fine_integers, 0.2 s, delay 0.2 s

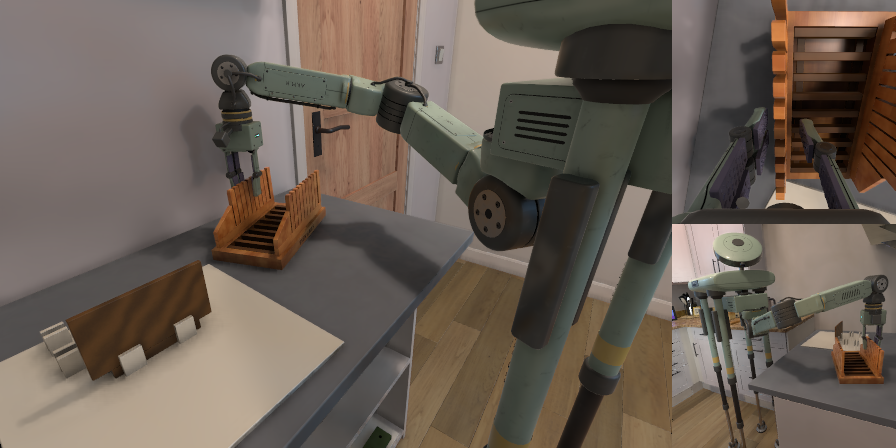R 745 232 112, 0 -1 -100, -76 -65 1, 34. Base. Camera -27 477 379, 77 -48 -42, -54 -84 -2
74480,23189,11196,28448,-13124,-23,3409,0,0,0

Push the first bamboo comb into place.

74440,23213,10624,28461,-13130,-30,3410,3,-5,-2
